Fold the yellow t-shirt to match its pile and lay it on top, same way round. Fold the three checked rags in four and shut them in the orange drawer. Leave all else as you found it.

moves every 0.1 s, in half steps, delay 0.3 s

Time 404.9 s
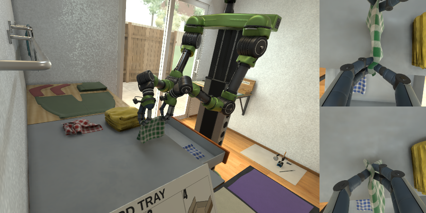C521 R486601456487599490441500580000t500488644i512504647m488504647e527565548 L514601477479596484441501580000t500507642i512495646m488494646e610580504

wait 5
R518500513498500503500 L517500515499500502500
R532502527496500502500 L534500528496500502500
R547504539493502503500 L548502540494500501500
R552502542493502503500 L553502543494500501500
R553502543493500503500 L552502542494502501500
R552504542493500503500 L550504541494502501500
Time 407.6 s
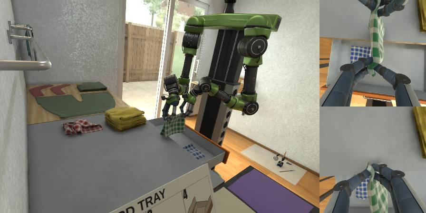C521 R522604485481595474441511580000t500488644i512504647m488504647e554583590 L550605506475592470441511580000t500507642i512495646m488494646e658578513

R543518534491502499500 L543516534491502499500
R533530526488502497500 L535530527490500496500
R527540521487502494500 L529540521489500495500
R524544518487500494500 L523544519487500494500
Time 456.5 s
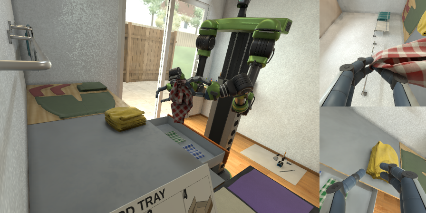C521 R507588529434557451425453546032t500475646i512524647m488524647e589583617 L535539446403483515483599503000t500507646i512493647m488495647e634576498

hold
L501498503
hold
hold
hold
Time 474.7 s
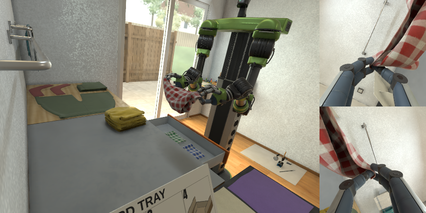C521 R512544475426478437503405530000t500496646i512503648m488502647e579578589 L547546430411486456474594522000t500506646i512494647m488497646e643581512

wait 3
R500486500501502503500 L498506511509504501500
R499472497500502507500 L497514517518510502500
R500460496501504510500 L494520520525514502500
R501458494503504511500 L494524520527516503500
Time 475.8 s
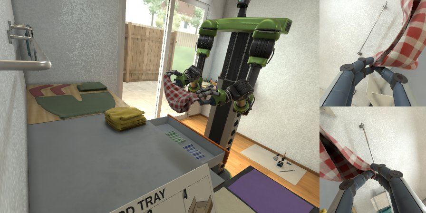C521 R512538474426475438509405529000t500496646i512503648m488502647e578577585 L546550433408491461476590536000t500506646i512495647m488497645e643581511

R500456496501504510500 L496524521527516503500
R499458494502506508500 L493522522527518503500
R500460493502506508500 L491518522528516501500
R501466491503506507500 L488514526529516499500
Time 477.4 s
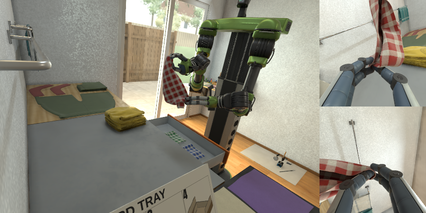C521 R512515467425466444527406521000t500496646i512503648m488502647e576569569 L538562448400507496499545589000t500506646i512495647m488498645e638578504

hold
hold
hold
hold
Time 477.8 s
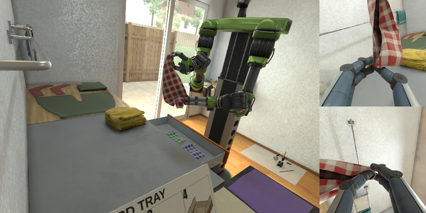C521 R512514466425466444527406521000t500496646i512503648m488502647e576568568 L538562449400507497501542591000t500506646i512495647m488498645e638578504

hold
R501498506
hold
hold
R500500504
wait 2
Lt500472482i500522488m500518490
Lt500489492i500506495m500503497
Lt500511499i500488499m500485501
Lt500518500i500482500m500481501
Lt500521501i500481501m500477502
Lt500514501i500487501m500486501
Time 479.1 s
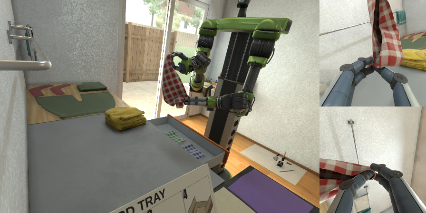C521 R512514467425466444527406521000t500496646i512503648m488502647e576569569 L538562449400507497501542591000t500507645i512493646m488497645e638578504

Lt500505500i500495500m500494500
Lm500499500
Lt500498500i500501500
hold
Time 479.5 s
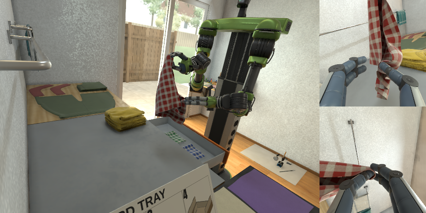C521 R512514467425466444527406521000t500496646i512503648m488502647e576569569 L538562449400507497501542591034t500526646i512475647m488476646e638578504

Lt500499500
hold
hold
hold
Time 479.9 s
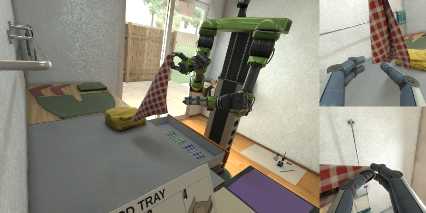C521 R512514467425466444527406521000t500496646i512503648m488502647e576569569 L538562449400507497501542591032t500525645i512476646m488475646e638578504

hold
hold
hold
hold
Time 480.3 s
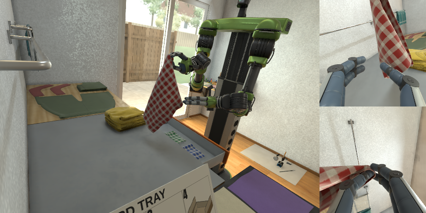C521 R512514467425466444527406521000t500496646i512503648m488502647e576569569 L538562449400507497501542591032t500525645i512476647m488475646e638578504

hold
hold
L501496503
hold
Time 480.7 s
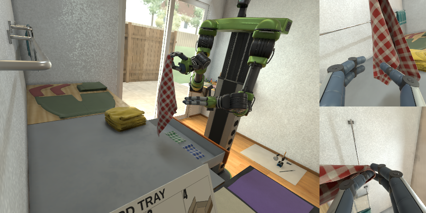C521 R512514467425466444527406521000t500496646i512503648m488502647e576569569 L538562449400507497501542591032t500525645i512476647m488475646e638578504

hold
hold
hold
hold
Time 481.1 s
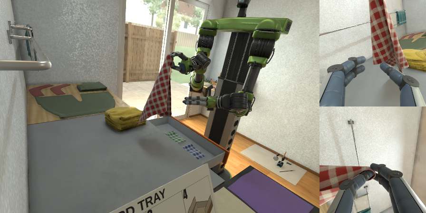C521 R512514467425466444527406521000t500496646i512503648m488502647e576569569 L538562449400507497501542591032t500525645i512476647m488475646e638578503

hold
hold
hold
hold
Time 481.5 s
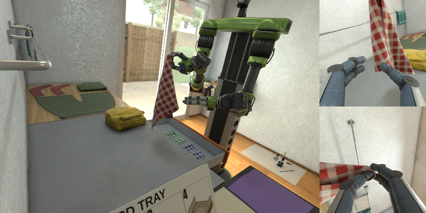C521 R512514467425466444527406521000t500496646i512503648m488502647e576569569 L538562449400507497501542591032t500525645i512476647m488475646e638578503

hold
hold
hold
hold
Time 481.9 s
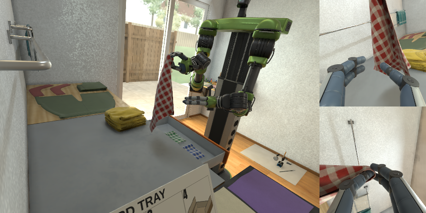C521 R512514467425466444527406521000t500496646i512503648m488502647e576569569 L538562449400507497501542591032t500525645i512476647m488475646e638578503

hold
hold
hold
hold
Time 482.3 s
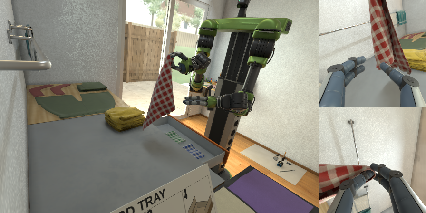C521 R512514467425466444527406521000t500496646i512503648m488502647e576569569 L538562449400507497501542591032t500525645i512476647m488475646e638578503

hold
hold
hold
hold
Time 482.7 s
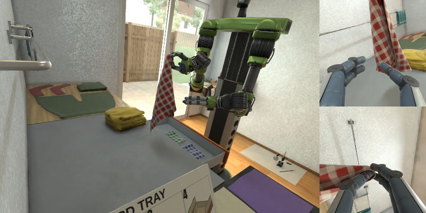C521 R512514467425466444527406521000t500496646i512503648m488502647e576569569 L538562449400507497501542591032t500525645i512476647m488475646e638578503

hold
hold
hold
hold
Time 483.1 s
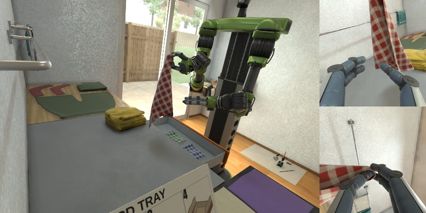C521 R512514467425466444527406521000t500496646i512503648m488502647e576569569 L538562449400507497501542591032t500525645i512476647m488475646e638578503

hold
hold
hold
hold
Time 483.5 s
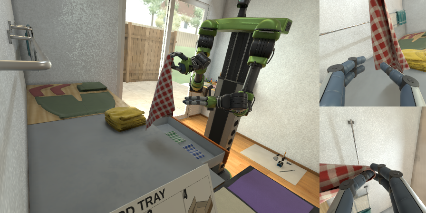C521 R512514467425466444527406521000t500496646i512503648m488502647e576569569 L538562449400507497501542591032t500525645i512476647m488475646e638578503

hold
hold
hold
hold
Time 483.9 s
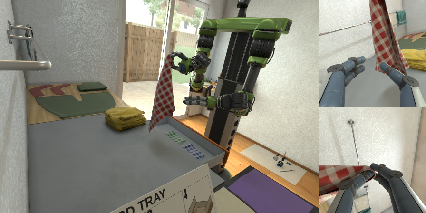C521 R512514467425466444527406521000t500496646i512503648m488502647e576569569 L538562449400507497501542591032t500525645i512476647m488475646e638578503

hold
hold
hold
hold
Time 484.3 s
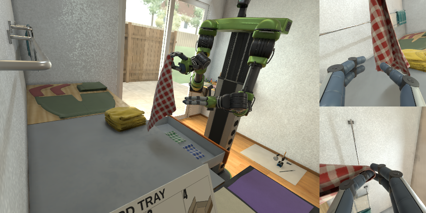C521 R512514467425466444527406521000t500496646i512503648m488502647e576569569 L538562449400507497501542591032t500525645i512476647m488475646e638578503

hold
hold
hold
hold
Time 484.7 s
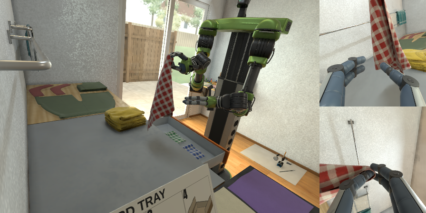C521 R512514467425466444527406521000t500496646i512503648m488502647e576569569 L538562449400507497501542591032t500525645i512476647m488475646e638578503

hold
hold
hold
hold
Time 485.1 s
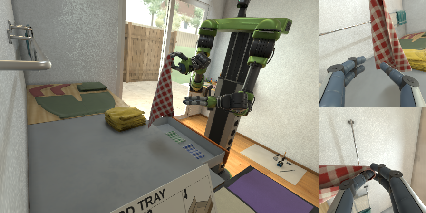C521 R512514467425466444527406521000t500496646i512503648m488502647e576569569 L538562449400507497501542591032t500525645i512476647m488475646e638578503

hold
hold
hold
hold
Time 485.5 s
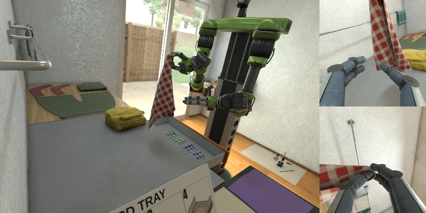C521 R512514467425466444527406521000t500496646i512503648m488502647e576569569 L538562449400507497501542591032t500525645i512476647m488475646e638578503

hold
hold
hold
hold
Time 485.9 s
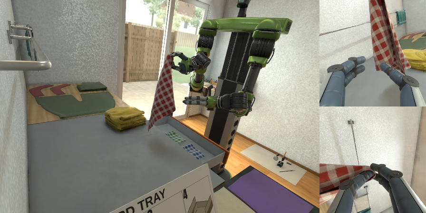C521 R512514467425466444527406521000t500496646i512503648m488502647e576569569 L538562449400507497501542591032t500525645i512476647m488475646e638578503

hold
hold
hold
hold
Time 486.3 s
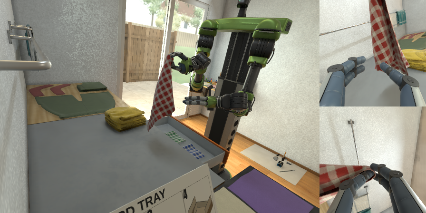C521 R512514467425466444527406521000t500496646i512503648m488502647e576569569 L538562449400507497501542591032t500525645i512476647m488475646e638578503

hold
hold
hold
hold
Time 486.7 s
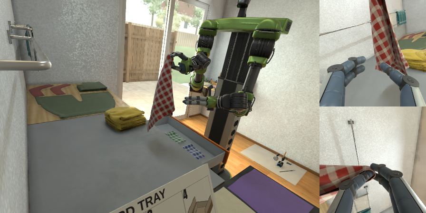C521 R512514467425466444527406521000t500496646i512503648m488502647e576569569 L538562449400507497501542591032t500525645i512476647m488475646e638578503

hold
hold
hold
hold
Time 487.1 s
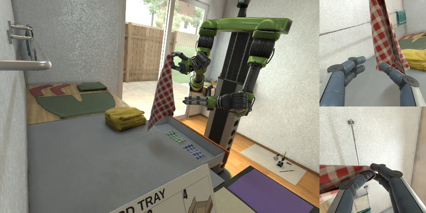C521 R512514467425466444527406521000t500496646i512503648m488502647e576569569 L538562449400507497501542591032t500525645i512476647m488475646e638578503

hold
hold
hold
hold
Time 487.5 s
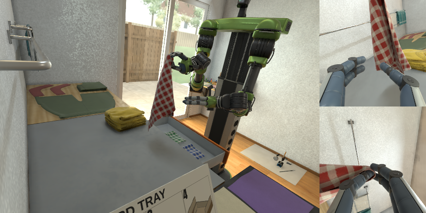C521 R512514467425466444527406521000t500496646i512503648m488502647e576569569 L538562449400507497501542591032t500525645i512476647m488475646e638578503

hold
hold
hold
hold
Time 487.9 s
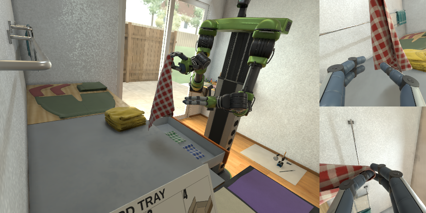C521 R512514467425466444527406521000t500496646i512503648m488502647e576569569 L538562449400507497501542591032t500525645i512476647m488475646e638578503

hold
hold
hold
hold
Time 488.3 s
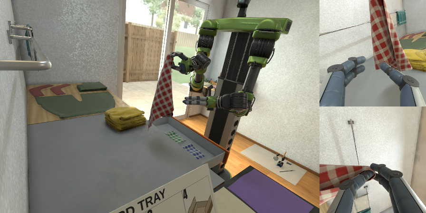C521 R512514467425466444527406521000t500496646i512503648m488502647e576569569 L538562449400507497501542591032t500525645i512476647m488475646e638578503

hold
hold
hold
hold
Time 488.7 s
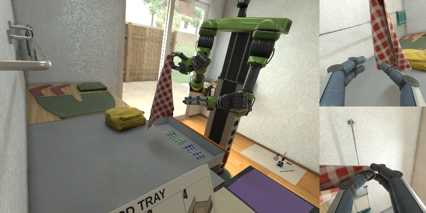C521 R512514467425466444527406521000t500496646i512503648m488502647e576569569 L538562449400507497501542591032t500525645i512476647m488475646e638578503

hold
hold
hold
hold
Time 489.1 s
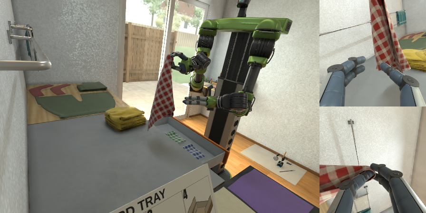C521 R512514467425466444527406521000t500496646i512503648m488502647e576569569 L538562449400507497501542591032t500525645i512476647m488475646e638578503

hold
hold
hold
hold
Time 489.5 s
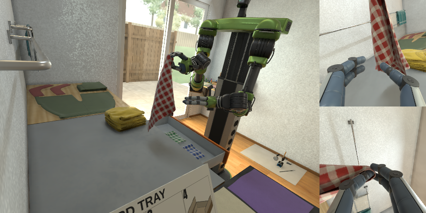C521 R512514467425466444527406521000t500496646i512503648m488502647e576569569 L538562449400507497501542591032t500525645i512476647m488475646e638578503

hold
hold
hold
hold
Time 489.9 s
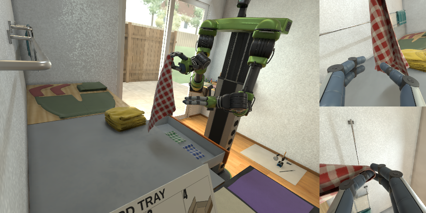C521 R512514467425466444527406521000t500496646i512503648m488502647e576569569 L538562449400507497501542591032t500525645i512476647m488475646e638578503

hold
hold
hold
hold
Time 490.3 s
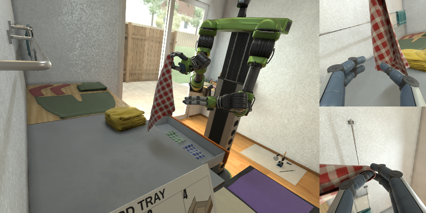C521 R512514467425466444527406521000t500496646i512503648m488502647e576569569 L538562449400507497501542591032t500525645i512476647m488475646e638578503

hold
hold
hold
hold
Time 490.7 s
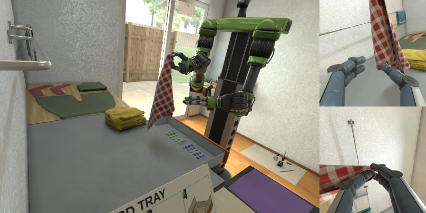C521 R512514467425466444527406521000t500496646i512503648m488502647e576569569 L538562449400507497501542591032t500525645i512476647m488475646e638578503

hold
hold
hold
hold
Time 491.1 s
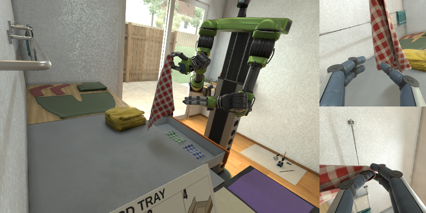C521 R512514467425466444527406521000t500496646i512503648m488502647e576569569 L538562449400507497501542591032t500525645i512476647m488475646e638578503

hold
hold
hold
hold
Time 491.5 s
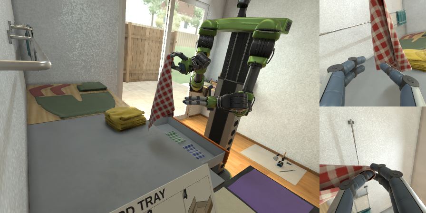C521 R512514467425466444527406521000t500496646i512503648m488502647e576569569 L538562449400507497501542591032t500525645i512476647m488475646e638578503

hold
R490506501501502498500 L506506506501496498500
R479514496 L510512506502494497500
R469522493502502497500 L515518507504490498500
R468524491 L514520504504490498500
R466524490502500497500 L516522505505490496500
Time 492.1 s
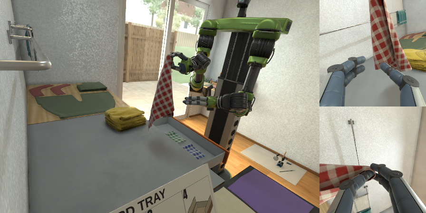C521 R511515466424466444527406520000t500496646i512503648m488502647e576568568 L538563449400508496500541591032t500525645i512476647m488475646e639578505

R466524490 L514520504505490496500
R469524490504500498500 L515520507505490496500
R468526491504500498500 L515520507504490498500
R468526491505500496500 L515520507504490498500
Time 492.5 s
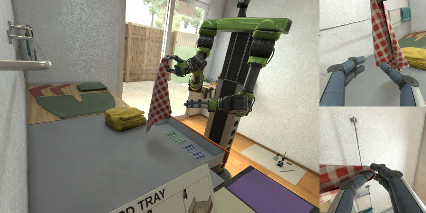C521 R505519464423468444525405519000t500496646i512503648m488502647e573568568 L541567449401510490495539592032t500525645i512476647m488475646e641580508

R468524491 L514520504505490496500
R466524490502500497500 L514518504505490496500
R468524491502500497500 L513520506507488497500
R477524495 L512522510507488497500
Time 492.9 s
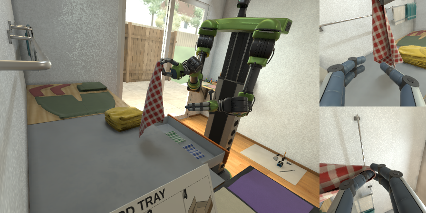C521 R500524462423471443524404517000t500496646i512503648m488502647e571567567 L543570450402512485490536593032t500525645i512476647m488475646e644581512

R487522499 L513526517509488496500
R493520503501500498500 L512526522511486497500
R495520504 L512526522511486497500
R496520502501500498500 L511526521511486497500
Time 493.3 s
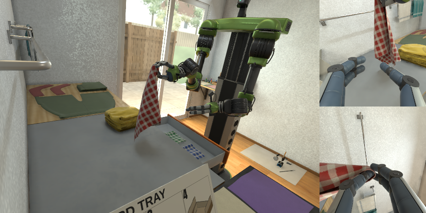C521 R495528460422473443522404516000t500496646i512503648m488502647e569566567 L545575450403515479485533593032t500525645i512476647m488475646e647582517

R496520502 L511528521511486497500
R496520502501500498500 L509528522511486497500
R498520503 L509528522511486497500
R507522507501500498500 L508528521509488496500
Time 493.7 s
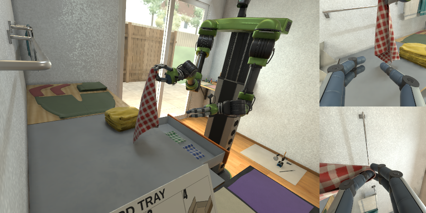C521 R494532460422474443521404515000t500496646i512503648m488502647e569567568 L547579453406518472477527594032t500525645i512476647m488475646e651582523

R515522510501500498500 L508526521509488496500
R522524514 L508528521508488498500
R524524515501500498500 L508526521508488498500
R525524513502500497500 L506528520508488498500
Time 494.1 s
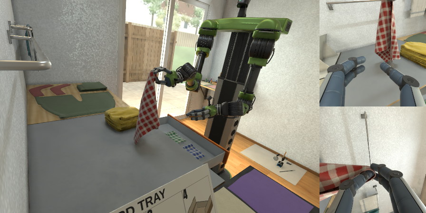C521 R495536460422475443520403515000t500496646i512503648m488502647e570568569 L548585456408522466471521593032t500525645i512476647m488475646e654583529

R525524513 L505526522508488498500
R525524513 L505528522509488496500
R526524514501500498500 L505528522509488496500
R528520515501500498500 L503524521508488498500
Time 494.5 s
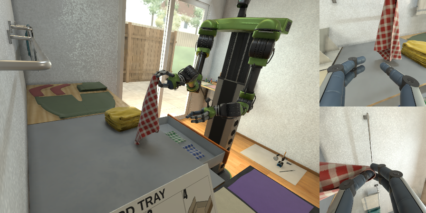C521 R499540462422477443519403514000t500496646i512503648m488502647e572570572 L550589459411525461465517592032t500525645i512476647m488475646e658582533

R532518517502500497500 L502520523506490499500
R533516519 L502516523506492499500
R535516520 L502516523506494499500
R535516520503500499500 L502514520506494499500
